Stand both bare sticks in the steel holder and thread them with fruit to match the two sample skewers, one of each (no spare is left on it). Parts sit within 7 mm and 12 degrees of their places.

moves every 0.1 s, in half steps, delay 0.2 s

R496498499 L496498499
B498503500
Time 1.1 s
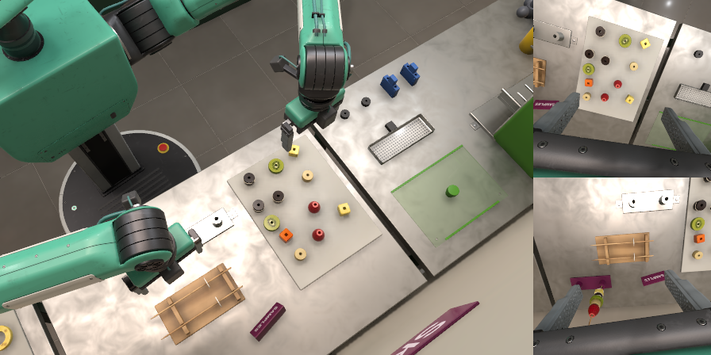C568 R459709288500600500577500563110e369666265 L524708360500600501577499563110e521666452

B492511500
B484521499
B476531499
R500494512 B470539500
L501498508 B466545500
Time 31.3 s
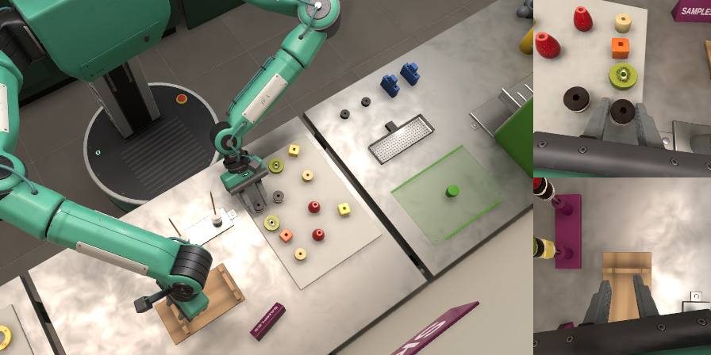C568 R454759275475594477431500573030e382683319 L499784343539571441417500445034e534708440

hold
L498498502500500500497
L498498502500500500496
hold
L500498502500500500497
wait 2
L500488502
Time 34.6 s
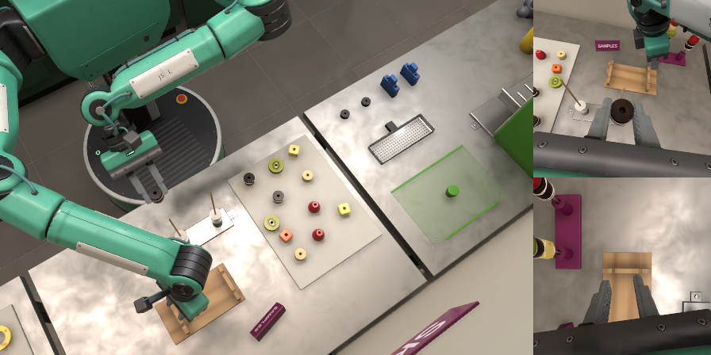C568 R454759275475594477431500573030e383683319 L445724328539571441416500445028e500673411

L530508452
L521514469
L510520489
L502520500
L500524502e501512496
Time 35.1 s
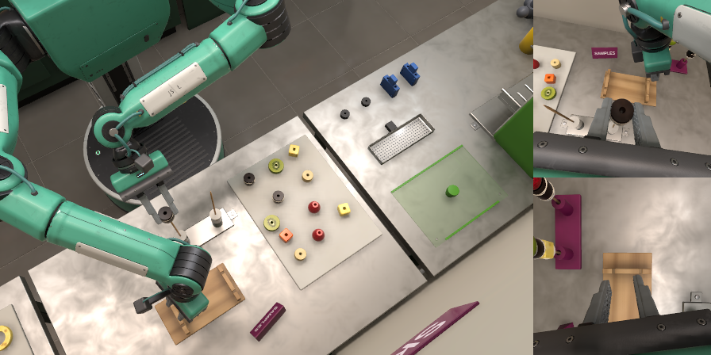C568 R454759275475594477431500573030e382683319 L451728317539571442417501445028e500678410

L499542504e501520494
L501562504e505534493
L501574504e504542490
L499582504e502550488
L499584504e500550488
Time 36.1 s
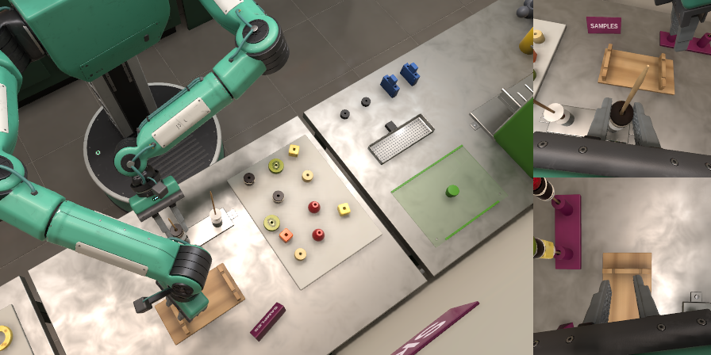C568 R454759275475594477431500573030e383683319 L451762318539571441417500445028e499696405

Le502510500
L499502504
hold
hold
L500498502500500500514
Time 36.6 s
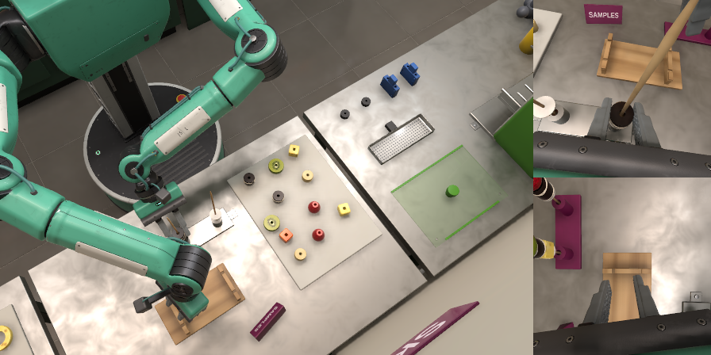C568 R454759275475594477431500573030e383683319 L451767318539571441417500445028e499699404

hold
hold
hold
L501496504
L491492517
L480488535
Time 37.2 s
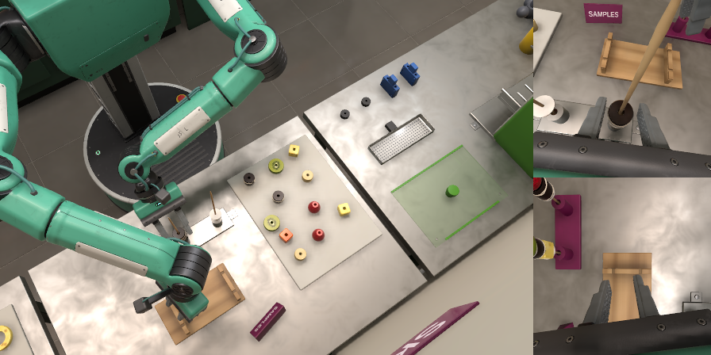C568 R454759275475594477431500573030e383683319 L451767318539571441417501445042e499699404

L481486558
L494486574500500500503
L526494581
L560502578e568484553
L587506566
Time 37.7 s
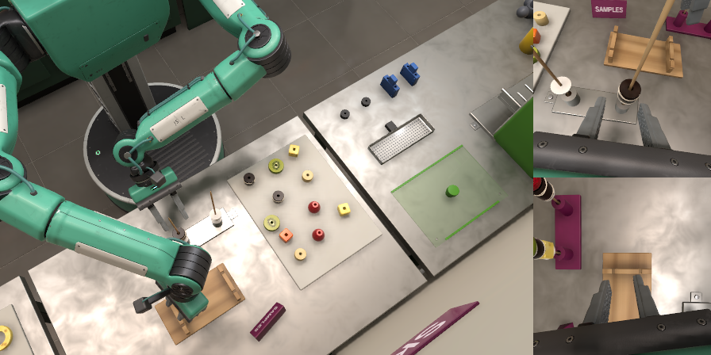C568 R454759275475594477431500573030e383683319 L448765331539571441416500445045e505696409

L597506552
L604506533
L609506515500500500500
L609506499
L609506489
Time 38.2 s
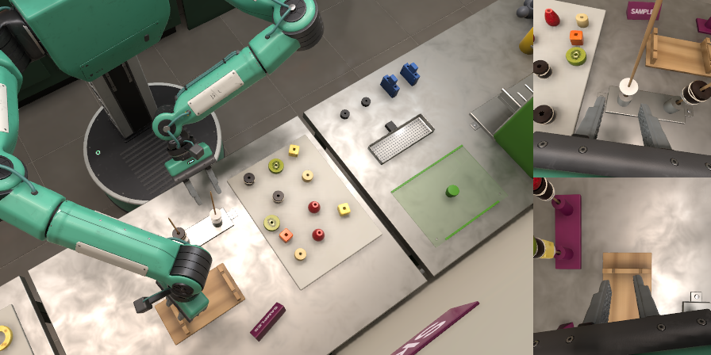C568 R454759275475594477431500573030e382683319 L476767344539571441416500445045e525693428

L608506483
L608506481
L606506482e522504538
L608504481e520500538
L606504481e514504527
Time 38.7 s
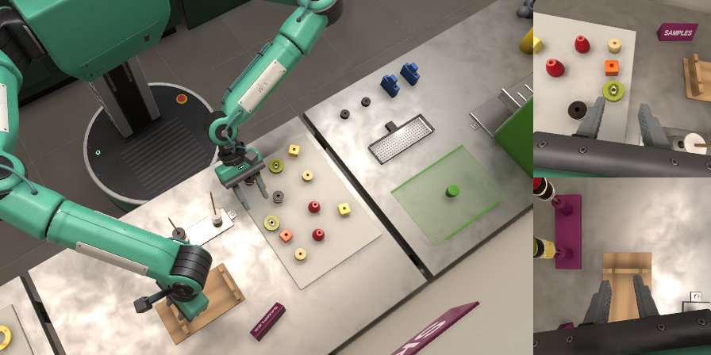C568 R454759275475594477431500573030e382683319 L506769339539571441416500445045e534694442

L602504482
L583502485
L558502491
L527500496498500500500
hold
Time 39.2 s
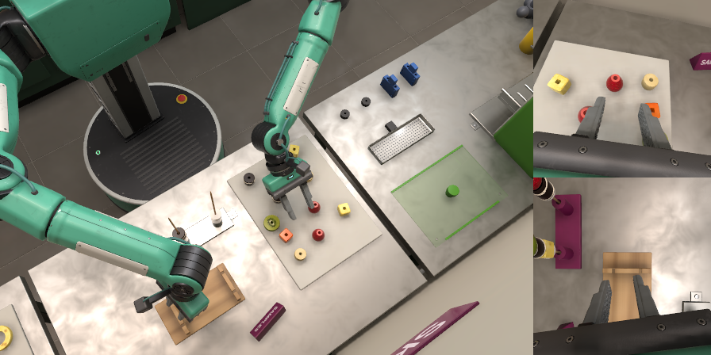C568 R454759275475594477431500573030e382683319 L530771335539571441416500445045e537695448

hold
hold
hold
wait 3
L503508492
L509520483
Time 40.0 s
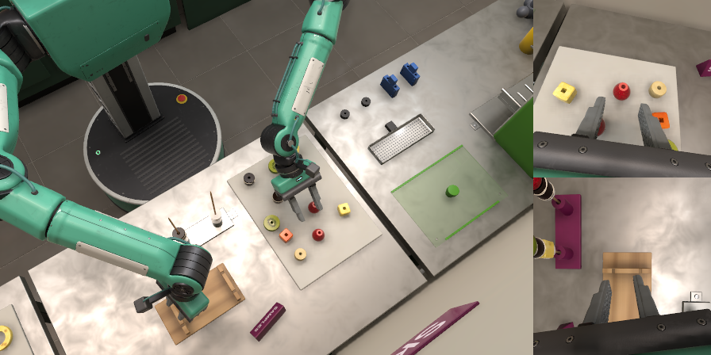C568 R454759275475594477431500573030e382683319 L531771334539571441416500445045e537695449

L517536472
L522548463
L524544465
L519534473500500500497
L511520482
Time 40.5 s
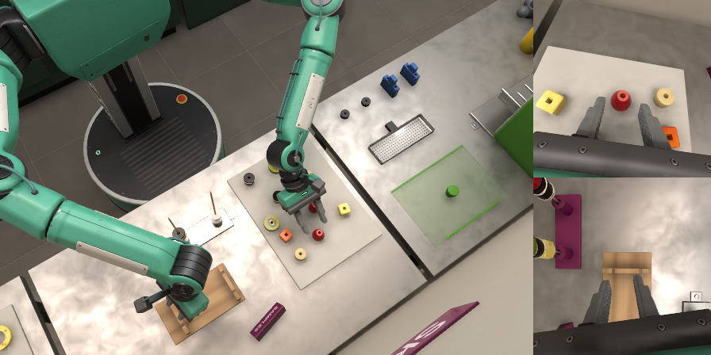C568 R454759275475594477431500573030e383683319 L537782326539571441416500445045e535703442

L506512489500500500497
L503504496
hold
hold
hold
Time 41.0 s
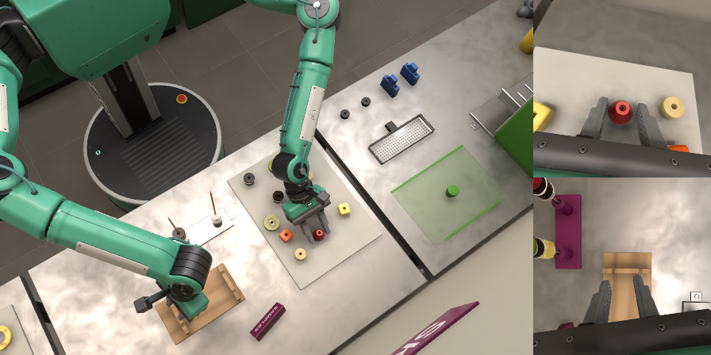C568 R454759275475594477431500573030e382683319 L538785323538571441416500445039e533705439

L498498502498500500497
L498498502498500500496
hold
L500496502500500500497
hold
hold
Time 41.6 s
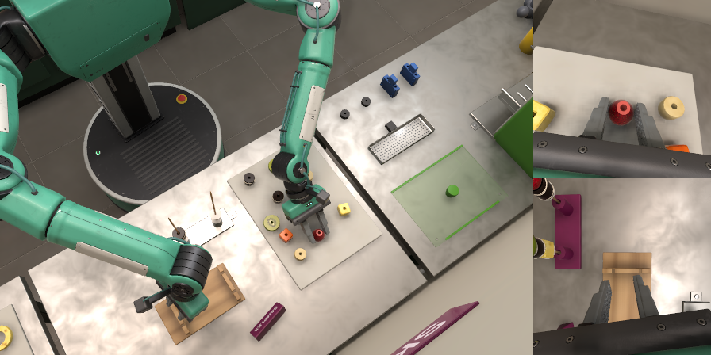C568 R454759275475594477431500573030e382683319 L538785323538571441416499445034e533706439

L498496502
L498480502
L493458505
L475440514e503460509
L455432525
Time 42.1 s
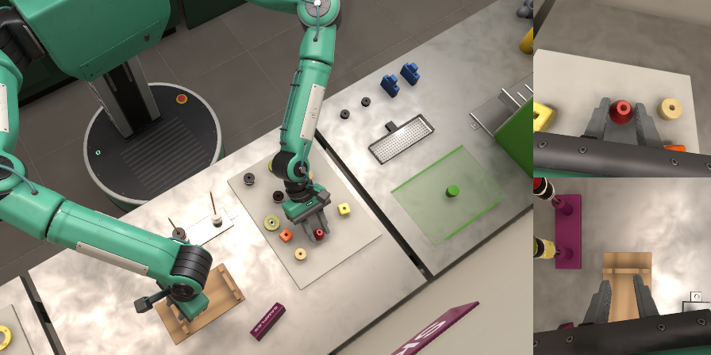C568 R454759275475594477431500573030e382683319 L538781324538571441416499445033e534703440

L435436536
L422448544
L416454547502500500500
L414454547
L412454547
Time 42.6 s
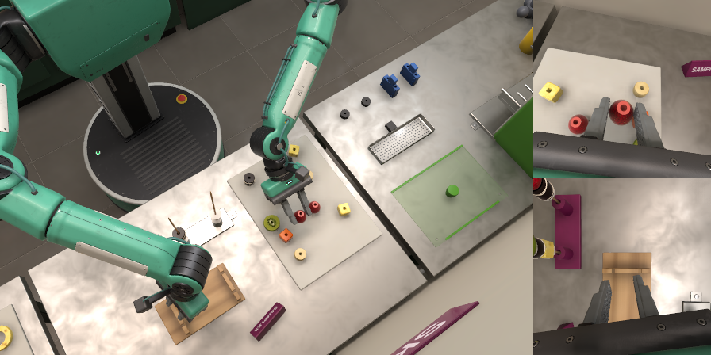C568 R454759275475594477431500573030e382683319 L518764334539571441416500445033e535692445

L414454547e490466496
L412452545e487464492
L411454540e484468485
L408452532e478468474
L406450519e469466463
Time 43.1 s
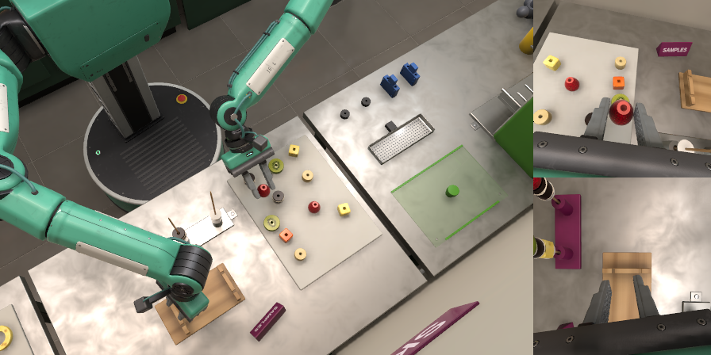C568 R454759275475594477431500573030e382683319 L497753345539571441416500445033e533682445

L404450505
L406452491
L409452475
L411454463
L414456456
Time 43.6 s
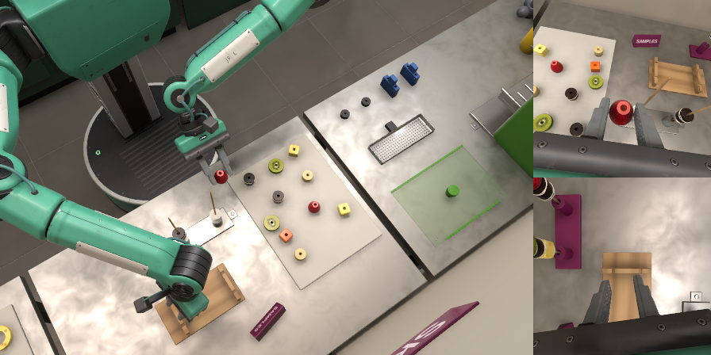C568 R454759275475594477431500573030e383683319 L470738344539571441416500445033e521673432

L417454448
L419456447e428484442
L425460450e431484451
L442468460
L461476476
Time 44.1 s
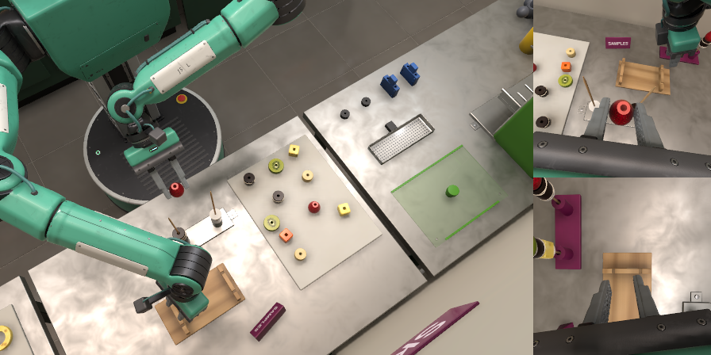C568 R454759275475594477431500573030e383683319 L448728330539571441416500445033e502668416

L481486491
hold
hold
hold
L500500502
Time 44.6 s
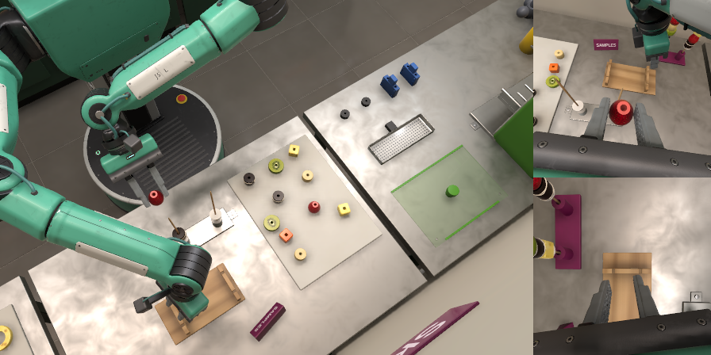C568 R454759275475594477431500573030e383683319 L445725327538571441416500445033e497667413

hold
L507498493
L518498479
L526500466
L529504458
L526508466
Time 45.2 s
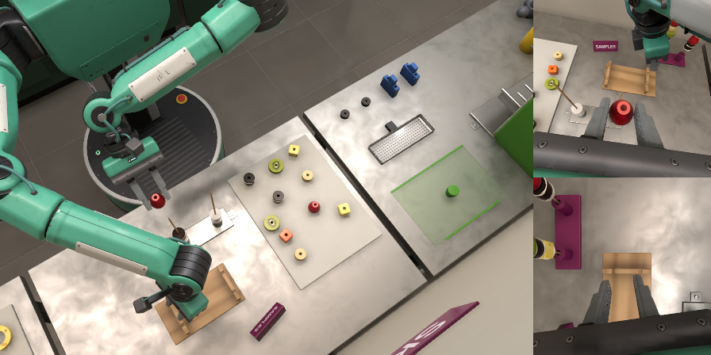C568 R454759275475594477431500573030e383683319 L447726324538571441416500445033e498669412

L512516486
L502522500
L499526504
L501538504
L501560504e500530488
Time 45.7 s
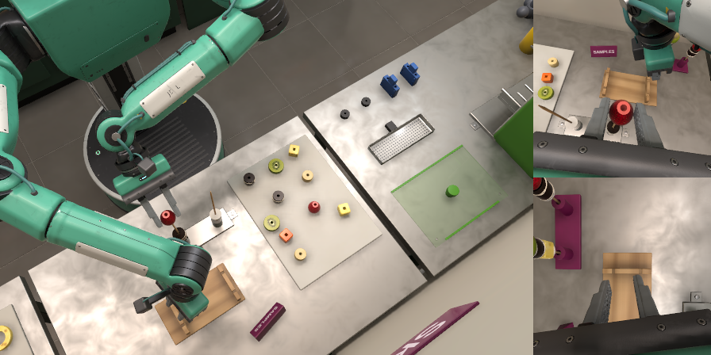C568 R454759275475594477431500573030e382683319 L451730318538571441416500445033e498673410

L500578502e497538483
L500584502
L499582504
L499572504
L499558504
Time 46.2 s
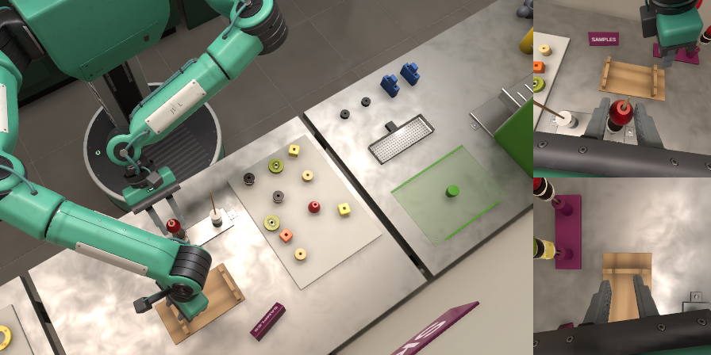C568 R454759275475594477431500573030e383683319 L451752318538571441416500445033e498683406

L499538504
L499518504
hold
hold
L502500502
